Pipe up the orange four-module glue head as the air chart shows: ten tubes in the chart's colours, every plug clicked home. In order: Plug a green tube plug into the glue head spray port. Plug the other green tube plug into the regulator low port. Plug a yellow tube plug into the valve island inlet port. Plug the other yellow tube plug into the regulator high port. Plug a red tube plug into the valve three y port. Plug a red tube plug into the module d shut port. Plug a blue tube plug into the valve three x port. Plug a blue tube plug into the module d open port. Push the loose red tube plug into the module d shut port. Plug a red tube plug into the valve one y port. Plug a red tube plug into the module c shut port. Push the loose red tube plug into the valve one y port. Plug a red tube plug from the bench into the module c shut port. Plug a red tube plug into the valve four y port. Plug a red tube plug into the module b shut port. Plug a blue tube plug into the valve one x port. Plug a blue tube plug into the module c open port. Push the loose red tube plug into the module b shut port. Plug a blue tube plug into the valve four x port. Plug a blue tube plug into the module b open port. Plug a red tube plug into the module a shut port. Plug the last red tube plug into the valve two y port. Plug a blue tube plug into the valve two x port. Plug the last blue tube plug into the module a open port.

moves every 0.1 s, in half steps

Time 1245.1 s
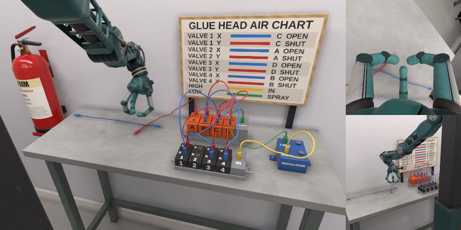C528 R453604451472589464404477518019t500481635i515509634m485509634e450528412

R509406542501476497500t500499501
R505422528499484498500m496502503
R501444519500492500500
R502470510
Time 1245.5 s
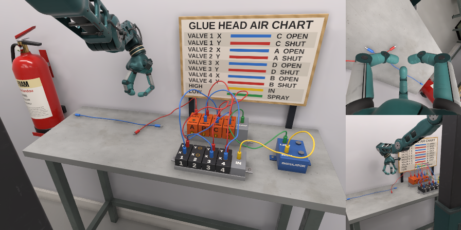C528 R455587457477589462403478506023t500480636i517510636m483510636e449523415

hold
hold
hold
R499504498
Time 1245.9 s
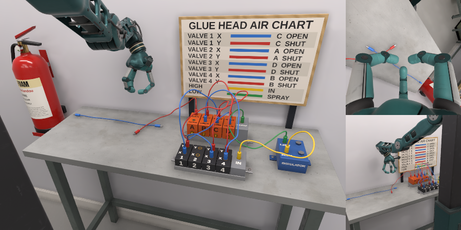C528 R455586458477589462403477506023t500480636i517510636m483510636e450522416

R500512500e500512500
R500526500e500526500
R500538500e501536502
R500550500e499536503
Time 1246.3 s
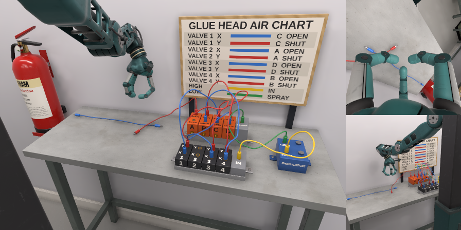C528 R455592458477589462403477506023t500480636i517510636m483510636e450527416

R500552500e499536503
R498542501e501538502
R500536500e500540500
R500536500e500540500
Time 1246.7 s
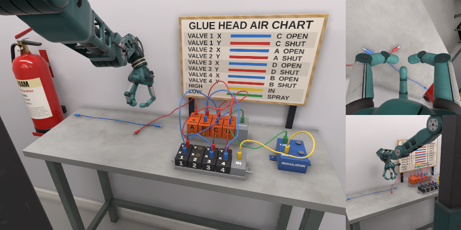C528 R455602458477589462403477506023t500480636i517510636m483510636e449534416

R500540500e501538502
R500538500e500540500
R500540500e500540500
R500540500e500540500
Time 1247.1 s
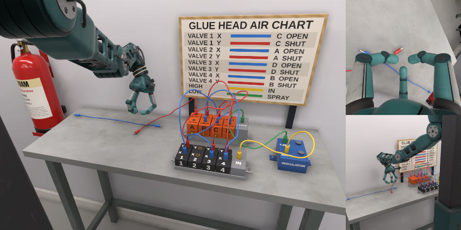C528 R455610458477589462403477506023t500480636i517510636m483510636e449543416

R500540500e501540502
R500538500e500540500
R500536500e500540500
R500538500e500540500
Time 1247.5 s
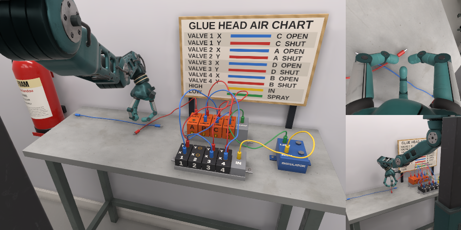C528 R455618458477589462403477506023t500480636i517510636m483510636e449551416

R500536500e500542500
R500526500e499542498
Re499526498
R500502500
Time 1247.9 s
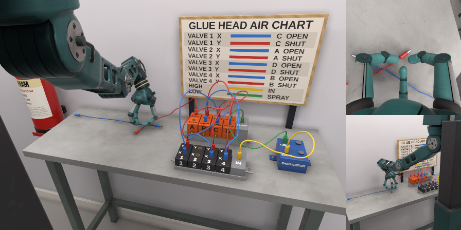C528 R455622458477589462403478506023t500480636i517510636m483510636e449559416

hold
hold
hold
R496516495500504500500t500501500i499499500m501499500
R491530489500506500500t500502499i498499499m502499499
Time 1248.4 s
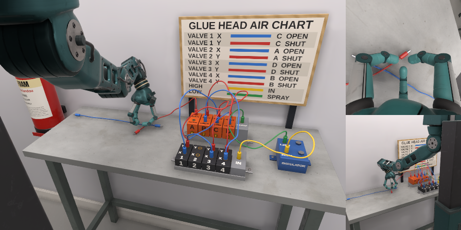C528 R455623458477589462403477507023t500480636i517510636m483510636e449559415

R488534488t500501500i499499500m501499500
R492526490t500501500i498499499m502499499
R495520493t500503499i496498498m504498498
R498518496t500501500i499500500m501499500
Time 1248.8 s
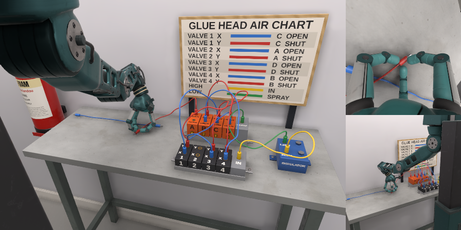C528 R453629455476589462403477509019t500482636i515509635m485509635e449561414

R499514498t500502499i497498499m503498499
R501512497t500503502i498499502m502499502
hold
Rt500500501m503499501
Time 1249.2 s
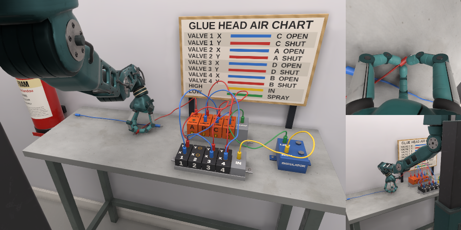C528 R453629456476590463403477508014t500485636i514508635m487507636e449561414

R499514498t500497501i497498502m499501501
hold
hold
hold
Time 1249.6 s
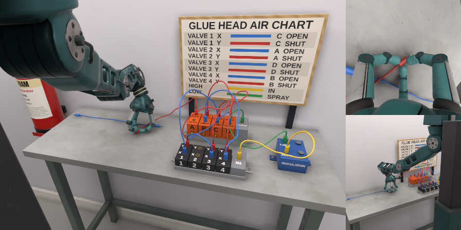C528 R453629455476590463403477508015t500484636i514508635m487507636e449560414

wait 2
Rt500501500i499500500m501499499
Rt500503499i497498499m504498498
Rt500504498i495497498m506497496
hold
R501514497499502498500
hold
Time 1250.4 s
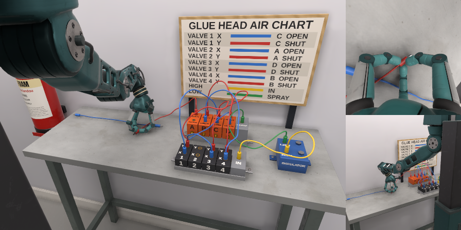C528 R452629456476590463403478509011t500485635i512507633m488507635e449561414

hold
R501512497i498499501
R501506497e500496500
R501494497e500484500
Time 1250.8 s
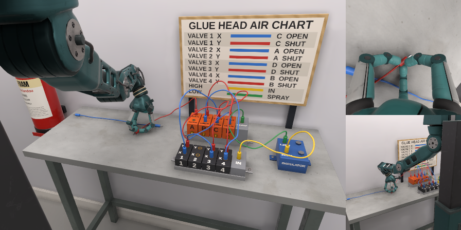C528 R452629456476590463403478509010t500485635i510506632m488507635e448561414

R501476497e500468500
R501456497i501500502m505497497e500460500
R501444497i502501502m504497498e501460497
R501448497e501460497
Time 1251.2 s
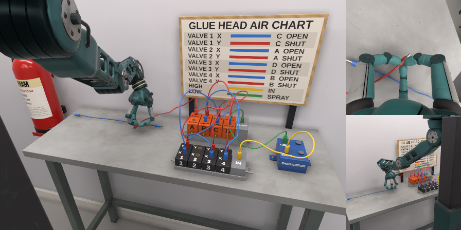C528 R453620455476590463403478509010t500485635i511506634m488507636e448554413

R500454500m504497497e500456500
R501460502i500500501m504497497e500456500
R501462502e500458500
R500460500e500460500
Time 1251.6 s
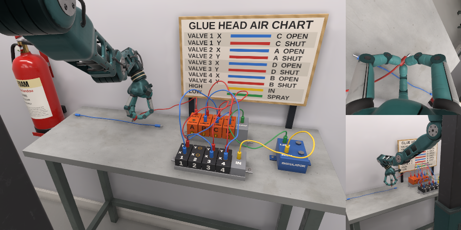C528 R453613455476590463403478509011t500485635i511507635m488507636e449545413

R499458498e500460500
R499458498e500458500
R500458500e500456500
R500460500m503497497e500458500
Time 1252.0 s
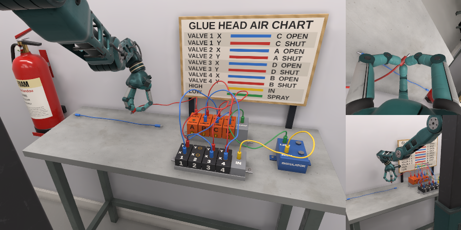C528 R453603455476590463403478509011t500485635i511507635m488507636e448537413

R500460500m503497497e500458500
R500460500m503496497e500456500
R500466500m503496497e501454502
R500478500m503496497e502460504
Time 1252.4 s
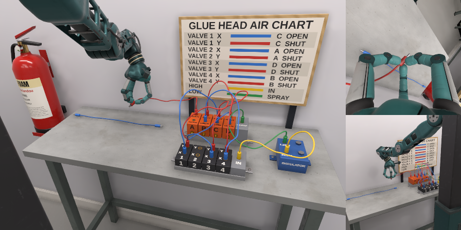C528 R453595455476590463403478509011t500485635i511506635m488507636e448528414

Rm503496497e501480502
Rm503496497
Rm503496497
Rm503496497
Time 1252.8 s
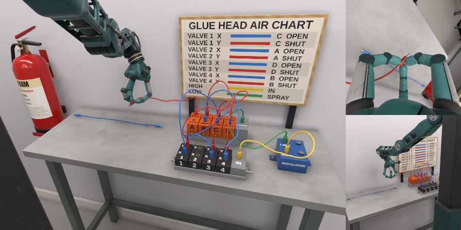C528 R453595455476590463403478509011t500485635i511506635m488507636e448525414

Rm503496497
Rm503496497
R502498499502500499500m503496497
R504496498506500500500m503496497
R504494494512500497500m503496497
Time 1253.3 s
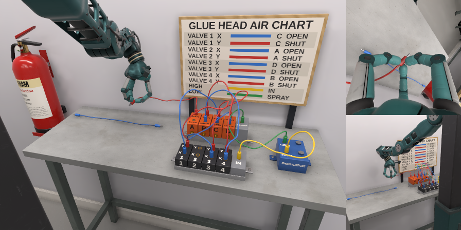C528 R453595455477590464403478509011t500485635i511506635m488507636e449528412

R507490491522500495500m503496497
R507486486532500493500i499500499m504496496
R510482483541502489500i499499499m505495496
R511480480547502487500t500504498i498499498m505495495
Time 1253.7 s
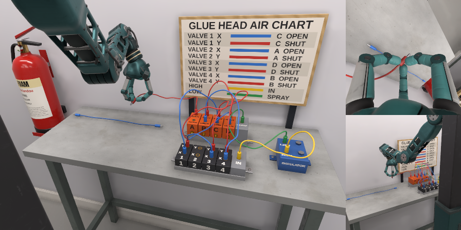C528 R455592454481597485402482505011t500485635i511506634m488507636e448543398

R516474476551504483500i498499499m505495495
R524466470553508478500i499499500m505495495
R536452461552512469500m505494495
R550440453545514464500i500500501m505494495
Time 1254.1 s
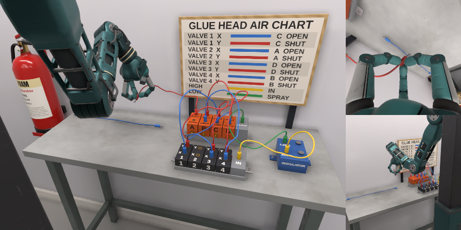C528 R460585448497597522400496506010t500485636i510506634m489507636e446556377

R563434448534514462500m505494495
R573434448525514461500m505494495
R583438450521512463500m505494496
R593446452521510467500m505494496
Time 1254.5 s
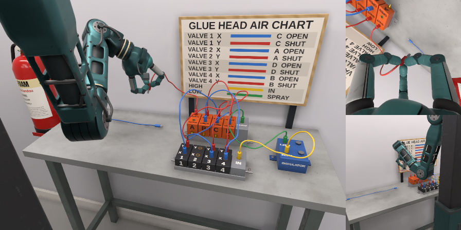C528 R475571438525588541403520517010t500485636i510506634m489507636e447561362

R601454456518506480500m505494495
R605464456511504489500i501500501m505494495
R608478457i502501501m504495495
R607498455i501500501m505494495
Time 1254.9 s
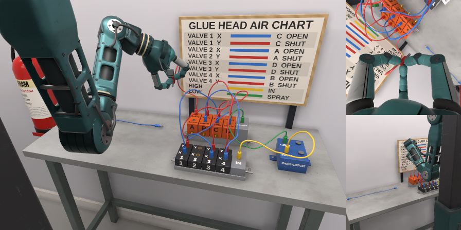C528 R497563429534581547406527522010t500485636i510506634m489507636e450562355

R603522450m505494495
R591546449m505494495
R567572452m505494495
R543588458m505494495
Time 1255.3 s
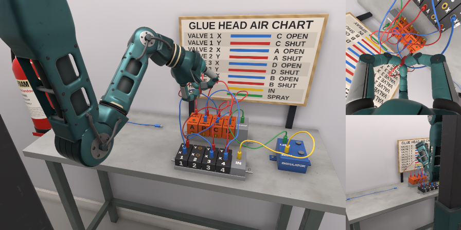C528 R516572419534581547406527521010t500485636i511506634m489507636e450563346

R523582471m505494495
R508568484m505494495
R500566494m505494495
R497570497t500503498i502501501m503496496
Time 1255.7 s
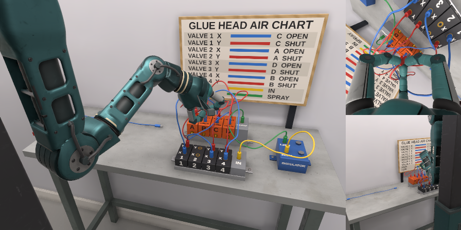C528 R519587414535581547406528522010t500485636i511506634m489507636e445563339

R496564502m503496496
R496558502500504500500m504496496
R496548500t500503499i497498499m504498498
R497540497500506500500
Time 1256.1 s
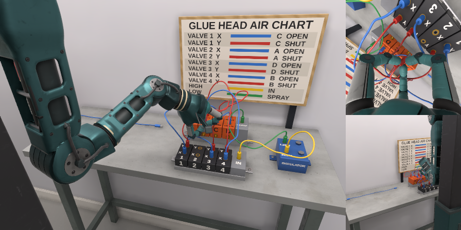C528 R518599414536581547407528523011t500485636i512507635m488507636e444563337

R494536496500506500500
R492534497
R491532495500504500500
R492530492500506500500
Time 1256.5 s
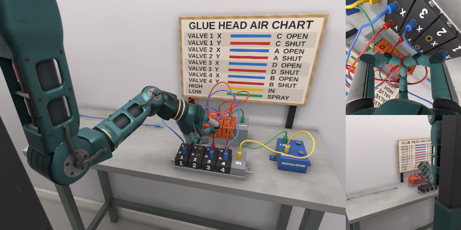C528 R517606414537581545408528527009t500485636i509505634m488507637e444563336

R492526492500506500500t500504498m505497497
R494522496500504500500
R497514499
hold
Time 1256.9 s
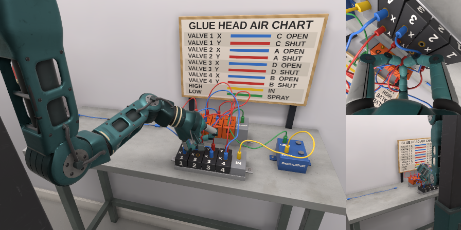C528 R516611412539581544409528529008t500486636i508505634m488507637e444563336

R500500500
hold
R499502498
R497508499499500498500
R497512499497498499500
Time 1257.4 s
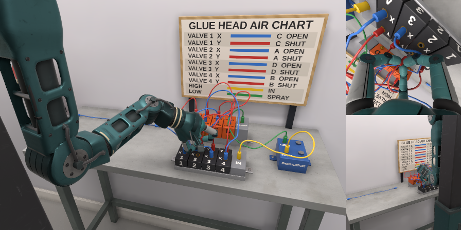C528 R515612412539581544409529529008t500486636i508505634m488507637e444563335

R499512503
R500508506
R500506506
R499506507
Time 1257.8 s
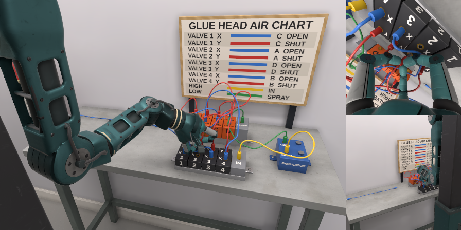C528 R516613413539581544408529528008t500486636i508505633m488507637e444563336

hold
R500504504t500505498i499499500m506496496
Rt500505497i498499499m507496495
hold
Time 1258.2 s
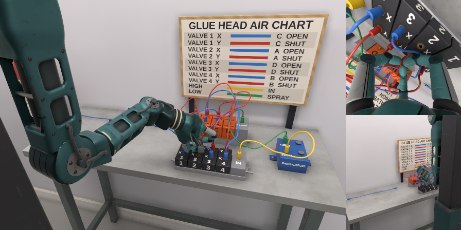C528 R516614414539581544408529528008t500486637i508504633m488507637e445563337

R497502497m508496495
R495502493
R494504492498500501500
R494504492
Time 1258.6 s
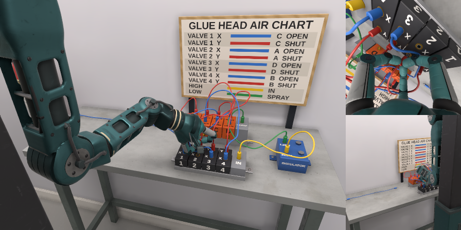C528 R515614413539581544408529528006t500486636i506504632m489507637e444563336

R494504490497500503500
R494506490495500504500
R494506492495502504500
R494506492495502504500
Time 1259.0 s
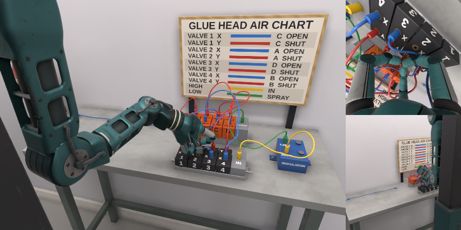C528 R514614412537583542408527528006t500486636i506503632m488507637e444563335

hold
hold
R498506496498500501500
hold
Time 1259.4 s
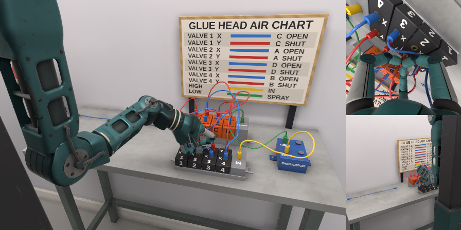C528 R514614411536584541408527527006t500486636i506503632m488507637e444563335

hold
R499504498
hold
hold
R502504499495508509500
